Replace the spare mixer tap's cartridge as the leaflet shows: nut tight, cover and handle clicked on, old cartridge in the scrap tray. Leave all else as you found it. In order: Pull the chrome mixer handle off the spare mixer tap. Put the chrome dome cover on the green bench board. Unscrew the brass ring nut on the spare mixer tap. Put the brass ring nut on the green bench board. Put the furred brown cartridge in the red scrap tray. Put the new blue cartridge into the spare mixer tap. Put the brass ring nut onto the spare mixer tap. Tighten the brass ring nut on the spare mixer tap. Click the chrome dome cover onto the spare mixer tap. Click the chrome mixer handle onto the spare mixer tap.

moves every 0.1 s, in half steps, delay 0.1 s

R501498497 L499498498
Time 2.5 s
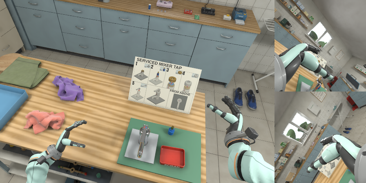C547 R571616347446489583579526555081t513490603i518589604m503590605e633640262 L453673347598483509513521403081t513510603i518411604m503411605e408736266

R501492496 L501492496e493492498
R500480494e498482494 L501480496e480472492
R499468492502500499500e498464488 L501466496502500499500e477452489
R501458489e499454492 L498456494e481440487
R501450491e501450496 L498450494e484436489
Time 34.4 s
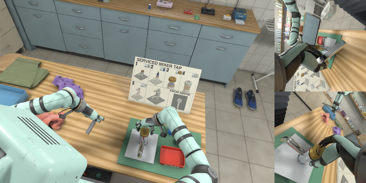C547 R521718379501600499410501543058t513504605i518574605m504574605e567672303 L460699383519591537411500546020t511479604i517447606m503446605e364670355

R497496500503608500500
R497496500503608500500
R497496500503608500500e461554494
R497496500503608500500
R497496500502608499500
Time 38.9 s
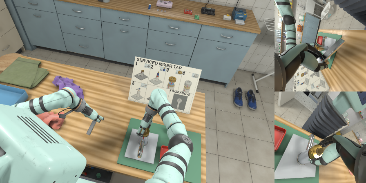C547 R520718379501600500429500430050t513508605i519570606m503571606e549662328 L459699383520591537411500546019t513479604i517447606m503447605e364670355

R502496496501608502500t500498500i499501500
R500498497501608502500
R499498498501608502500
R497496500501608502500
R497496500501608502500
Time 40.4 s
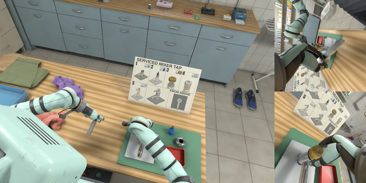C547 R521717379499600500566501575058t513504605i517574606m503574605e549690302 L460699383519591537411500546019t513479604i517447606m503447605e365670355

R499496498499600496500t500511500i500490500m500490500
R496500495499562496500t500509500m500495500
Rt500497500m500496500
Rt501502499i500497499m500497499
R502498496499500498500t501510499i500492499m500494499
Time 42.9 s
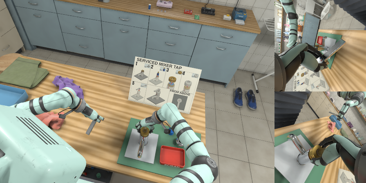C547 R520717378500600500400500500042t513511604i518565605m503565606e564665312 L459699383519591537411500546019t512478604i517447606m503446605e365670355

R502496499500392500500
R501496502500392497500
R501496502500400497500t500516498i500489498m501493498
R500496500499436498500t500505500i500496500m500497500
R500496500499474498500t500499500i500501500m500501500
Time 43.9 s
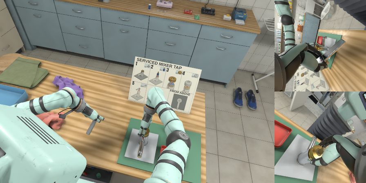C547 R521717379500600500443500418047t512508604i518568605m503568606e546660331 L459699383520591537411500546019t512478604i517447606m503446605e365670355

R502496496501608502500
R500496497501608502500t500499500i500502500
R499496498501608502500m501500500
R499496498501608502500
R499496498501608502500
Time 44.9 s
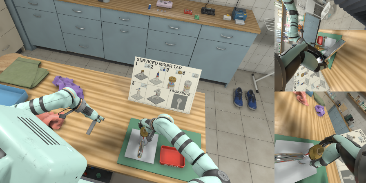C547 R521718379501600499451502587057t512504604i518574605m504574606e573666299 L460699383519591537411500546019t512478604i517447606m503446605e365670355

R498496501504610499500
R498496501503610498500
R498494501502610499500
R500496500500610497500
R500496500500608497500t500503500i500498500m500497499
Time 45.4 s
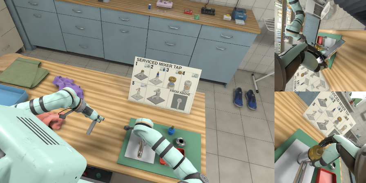C547 R521717379499600500550501587057t512504604i518574605m504574606e559682303 L460699383519591537411500546019t512478604i517447606m503446605e365670355

R498494501502608496500t500509500i500492500m500492499e329578523
R499496498501600494500t500503500i500499500m499500500e300564514
R497502492498562497500t501508500i500497500m500499500
R497502492498522497500t501515499i500494500m500499500
Rt502522497i499486499m500492499
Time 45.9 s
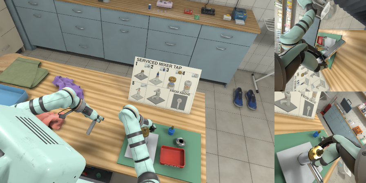C547 R521717380498600500598501518049t512509604i518570606m503571605e519698308 L459699383520591537411500546019t512478604i517447606m503446605e365670355

hold
R505498496500494497500t501521496i499486498m500492499
R503496498502456499500e564500486
R502496499500414500500t500522496
R502498496500396500500
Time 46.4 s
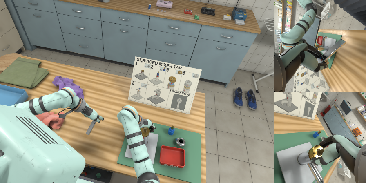C547 R520717380500600500596500529042t513512605i517566606m503567605e524698306 L459699383520591537411500546019t512478604i517447606m503446605e365670355

R504498495500392500500
R503498498498390501500
R503498498498392501500
R502498496500392503500
R502498496500392503500
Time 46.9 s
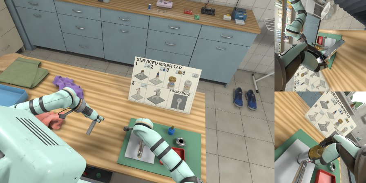C547 R520717379501600500527500596042t514512605i517566606m503567605e561682299 L459698383520591537411500546019t512478604i517447606m503446605e365670355

R502498496500390503500
R503498498501392502500
R504498499501394502500
R503498500500392503500
R503498500500392503500
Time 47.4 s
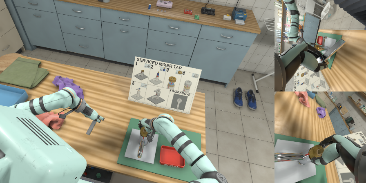C547 R520717379501600500432501573042t513512605i517567606m503567605e572667299 L460699383519591537411500546019t512478604i517447606m503446605e365670355

R500498500500392503500
R500498500501392502500t498521495
R500498500501392502500
R499496498500392500500
R497496500499392498500
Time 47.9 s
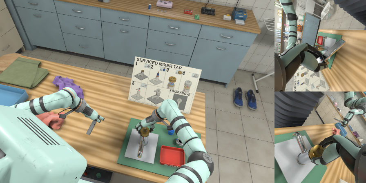C547 R521717378500600500402500480042t513513605i517567606m503568605e561664317 L460699383519591537411500546019t512478604i517447606m503446605e365670355

R497498500500392500500
R497496500500398500500t500516498i500490499m500494499
R496496498499436498500t500505500i500497500m500498500
R496496498499476498500t500499500i500501500m500501500
R498498497500492500500i500501500m500502500
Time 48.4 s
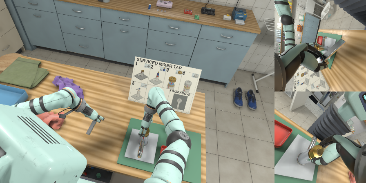C547 R521717379500600500452499412043t513512605i518567606m503568605e545659332 L460699383519591537411500546019t512478604i517447606m503446605e365670355

R498498497500504500500t499499500i500502500m500502500
R498496497500544500500t499499500i500503500m500503500
R498496497500584500500t499494500i500506500m500506500
R499498496500602500500t500493500m500504500
R502498496501608502500t500495500
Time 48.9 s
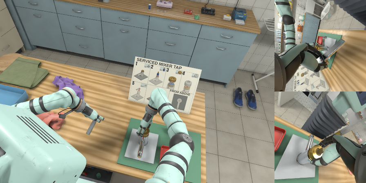C547 R520717379500600499429500430051t512508605i518571606m503572606e550660328 L459699383520591537411500546019t512478604i517447606m503446605e364670355

R500496497503608500500t501499500
R500496497501608502500
R499496498501608502500
R500496500501608502500
R499496498503608500500
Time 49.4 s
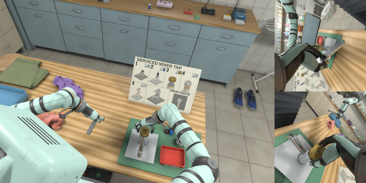C547 R521717379501600499403501524058t513504605i518574606m503574606e567665308 L460699383519591537411500546019t512478604i517447606m503446605e364670355

R496496498503608500500e522506455
R496496498504608502500
R497496500503608500500
R498496501503608500500
R498496501503608500500
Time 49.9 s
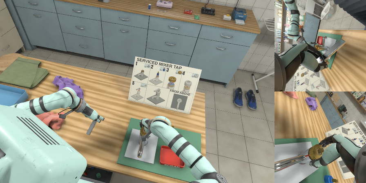C547 R521717379500600498470502595057t513504605i518574606m503574606e571669298 L460699383519591537411500546019t512478604i517447606m503446605e365670355

R498496501502608499500
R500494500502608496500
R500496500502608496500
R499496498500608497500t500502500i500499500m500497500
R498494501500608497500t500508500i500494500m500492500e323580522
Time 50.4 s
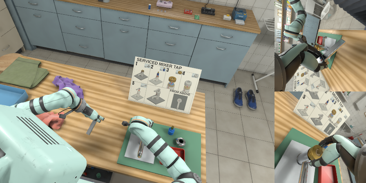C547 R521717379499600500566501575057t513504605i518575606m503574606e553685304 L460699383519591537411500546019t512478604i517447606m503446605e365670355

R499496498499600496500t500510500i500490500m500495500e299564515
R497502492498562494500t500499500i500491500m500495500
R497502492499522496500t500498500i500496500m500495500
Rt500502499i500498499m500498499
Rt501513499i499492499m500496499
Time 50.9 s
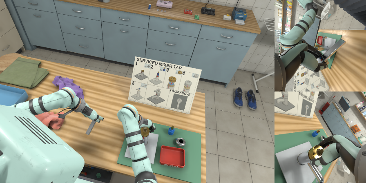C547 R520717380499600500599501516047t513508605i518567606m503568606e518698308 L459699383520591537411500546019t512478604i517447606m503446605e365670355

Rt501521497i499488498m500494498
Rt501521497i499487498m500493499
R500496497499472498500t501522496i499486497m500492498e537500490
R502494499500430500500i499485497m500491498
R500494497500404500500i500485497
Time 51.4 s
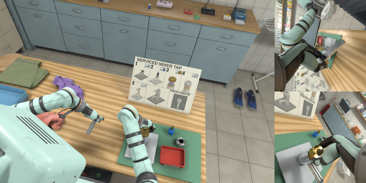C547 R521717380500600500597500524042t513511604i517565605m503566605e521698307 L459699383520591537411500546019t512478604i517447606m503446605e365670355

R501494494500398500500
R502494496500398503500
R500494497500398503500
R499494496498398501500t498521496
R499494496501398502500
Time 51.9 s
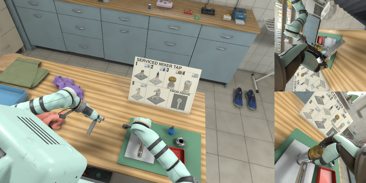C547 R520717379501600500538500592042t515511604i518565605m503565605e558684300 L460699383519591537411500546019t512478604i517447606m503446605e364670355

R502494496501400502500
R502494496500400503500
R502494496500398503500
R503494498501398502500e508468524
R504492499501400502500
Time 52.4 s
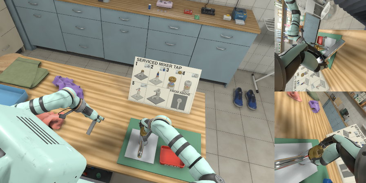C547 R520717379501600500446501584042t513511604i518565605m503566605e572669298 L460699383519591537411500546019t512478604i517447606m503446605e364670355

R503492498500400503500
R503492498498400501500
R503492500500400500500
R502492499501398502500
R502492499500400500500
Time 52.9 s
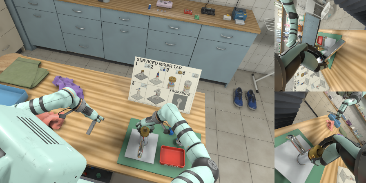C547 R521716379500600500400500505042t513512604i518565605m503566605e565665311 L460699383519591537411500546019t512478604i517447606m503446605e365670355

R501494502500428500500
R498494501500470500500
hold
hold
hold
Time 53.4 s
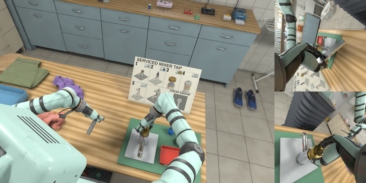C547 R521716379499600500410499455042t512511604i518565605m503566605e557663322 L460699383519591537411500546019t512478604i517447606m503446605e365670355

R499470498
R502444496
R520440483500502500500 Lt507460479i499529485
R541450468500506500500
R562488456500510500500
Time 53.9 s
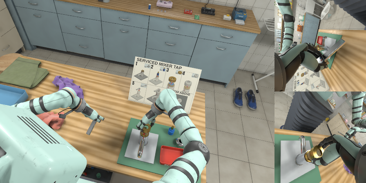C547 R523707378500600500410500456042t512511604i518565605m503566605e561658320 L459699383520591537411500546019t513478604i517447606m503446605e364670355

R576526448498512501500
R579542445498514501500
R579546445498514501500
R578546444499514498500
R578544444499514498500
